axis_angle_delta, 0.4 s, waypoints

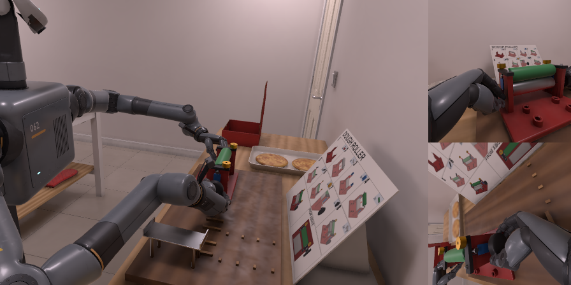R 558 65 82, 3 99 -16, 69 -13 -71, 47, tips 13 14 123, 26 77 124, 6 78 124, -14 43 57. L 575 315 72, 19 -70 -69, -89 18 -42, 0, tips 17 -42 123, 24 -55 124, 6 -50 124, -13 -42 61. Camera 519 -722 509, 3 94 -33, 100 -1 7

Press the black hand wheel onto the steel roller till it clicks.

right position: -0.2 -0.6 0.1; rotation: 0.75 -0.23 0.62 0.6; gripper: 3.2; thumb: 0.8 5.5 -2.3; index: -0.2 -2.7 -0.8; middle: 0.0 -2.7 -0.9; ring: 0.0 0.0 0.0
left position: 0.1 -0.3 0.1; rotation: 0.20 -0.60 -0.77 0.1; thumb: 0.0 -0.3 -0.1; index: 0.0 0.1 -0.1; middle: 0.0 0.1 -0.1; ring: 0.0 0.0 0.0
